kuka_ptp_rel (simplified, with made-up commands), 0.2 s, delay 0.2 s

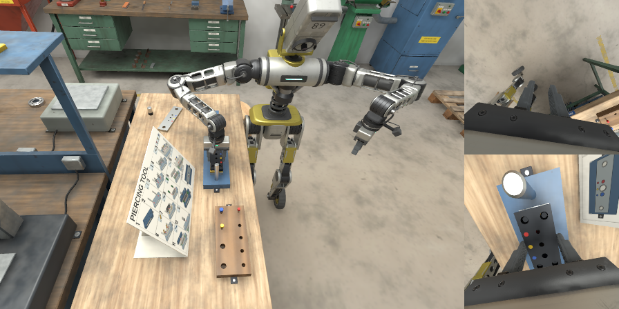R joints 10 77 -23 126 73 -87 40, 314 -341 77, 0 0 -100, 1 -100 0, 58. L joints 102 52 -89 108 100 -97 101, 420 218 244, 0 1 -100, 70 -71 0, 29. Torso joints 480. Base. Camera 1083 -356 921, -68 8 -73, 5 100 5

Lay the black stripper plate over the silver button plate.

R: PTP_REL {A1 -0.17, A2 -0.21, A3 -0.22, A4 -0.05, A5 -0.40, A6 0.19, A7 0.06}
R: GRIP(47.4)
